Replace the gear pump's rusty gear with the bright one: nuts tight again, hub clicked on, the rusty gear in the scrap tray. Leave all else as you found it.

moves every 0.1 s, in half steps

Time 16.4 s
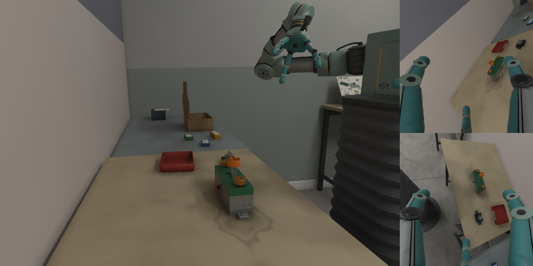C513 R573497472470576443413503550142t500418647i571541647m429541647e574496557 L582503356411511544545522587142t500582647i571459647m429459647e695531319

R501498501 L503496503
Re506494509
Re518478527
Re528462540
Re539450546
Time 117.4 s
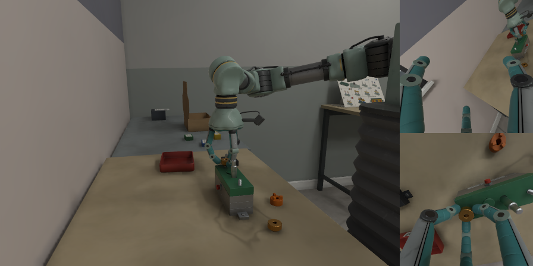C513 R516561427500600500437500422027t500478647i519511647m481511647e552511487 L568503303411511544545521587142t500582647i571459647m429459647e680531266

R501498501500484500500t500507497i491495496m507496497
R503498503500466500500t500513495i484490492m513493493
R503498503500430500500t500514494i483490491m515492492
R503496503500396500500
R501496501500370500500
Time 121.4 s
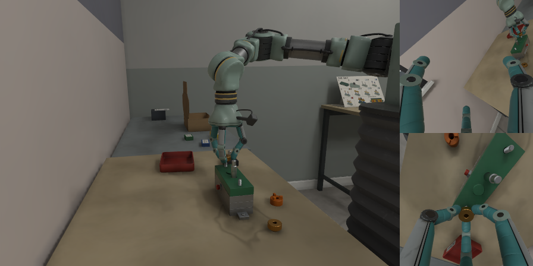C513 R516558427500600500402500480024t500480646i517510647m483510646e550478486 L568503303411511544545521587142t500582647i571459647m429459647e680531266

R486476523500552500500t500513494i484490491m514490492
R477492531500574500500t500515493i482489490m516489491
R471502537500592500500t500517492i480488488m518488489
R469510542500600500500i479488487m519488488
R467510541500604500500
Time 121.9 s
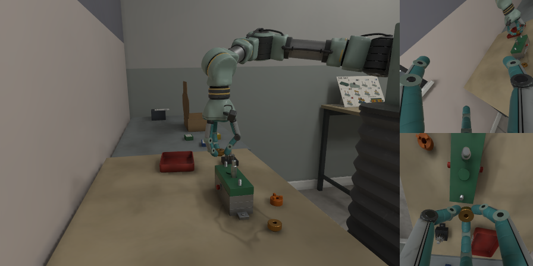C513 R511556432500600500404500529023t500480646i517509646m483509646e551479488 L568503303411511544545521587142t500582647i571459647m429459647e680531266

R466510542500604500500m519488489
R466510542501606501500
R467512544501606501500
R469514542500606503500
R467518541499604501500
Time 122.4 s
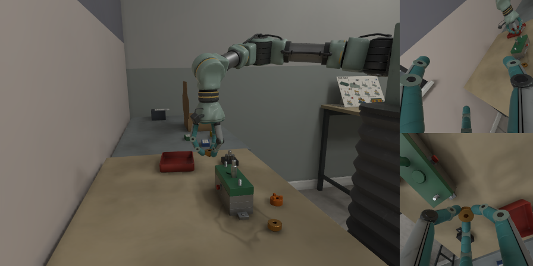C513 R504559440500600500448500585023t500480646i517509646m483509645e551483490 L568503303411511544545521587142t500582647i571459647m429459647e680531266

R471532537499594501500
R477550531500576500500
R486570523500552500500
R493582513
R500582506501512501500
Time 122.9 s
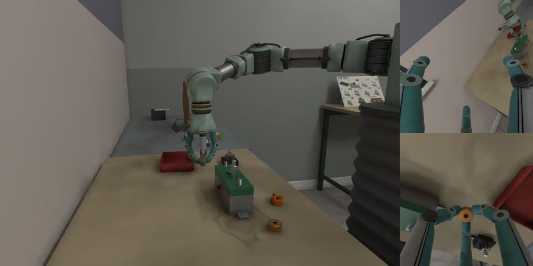C513 R499569446500600500495500600023t500480646i517509646m483509645e551491490 L568503303411511544545521587142t500582647i571459647m429459647e680531266

R501572501
R501552501t501515493i482489490m515490491
R501530501t501513494i485491492m512491493
hold
Ri484491492m514491493
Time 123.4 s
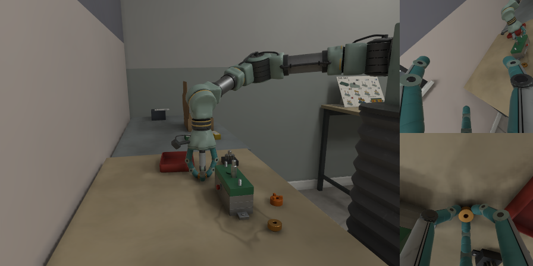C513 R499580446500600501497499600024t500480646i517509646m482509646e550498489 L568503303411511544545521587142t500582647i571459647m429459647e680531266

Rt501515493i482489490m516490491
Rt501517492i480488489m518489490
R501498501499500499500t500514494i484490491m515491492
Rt500505498i494497498m505497498
Rt500499500i501500500m499500500
